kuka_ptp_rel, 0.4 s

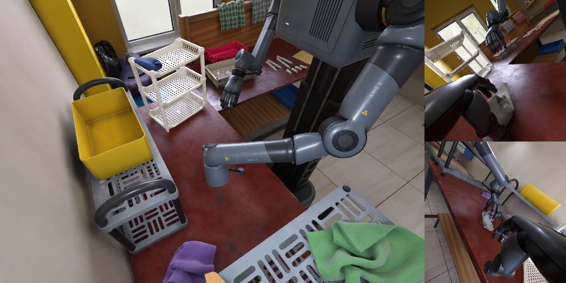R joints -55 47 -23 117 -35 6 45, 227 -219 101, 21 14 -97, 80 54 25, 52, tips 17 13 123, 27 81 125, 6 81 124, -16 81 121. L joints 27 18 -45 65 91 -65 -93, 435 -17 31, -10 -29 -95, 29 90 -31, 80, tips 17 2 124, 28 -95 125, 6 -95 125, -17 -95 121. Torso joints 801. Base. Camera 666 444 743, -29 -59 -75, -88 47 -3

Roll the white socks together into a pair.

R: PTP_REL {A1 -0.07, A2 0.16, A3 0.02, A4 0.22, A5 0.01, A6 -0.13, A7 0.09}
R: GRIP(52.4)
L: PTP_REL {A1 0.99, A2 0.78, A3 -5.20, A4 3.50, A5 -5.32, A6 3.92, A7 7.30}
L: GRIP(63.3)
L: SET_thumb({thumb_x 0.0, thumb_y -6.5, thumb_z 0.0})
L: SET_index({index_x -0.4, index_y 6.8, index_z 0.0})
L: SET_middle({middle_x 0.0, middle_y 6.7, middle_z 0.0})
L: SET_ring({ring_x 0.0, ring_y 7.0, ring_z 0.0})
SET_torso({t1 -1.0})
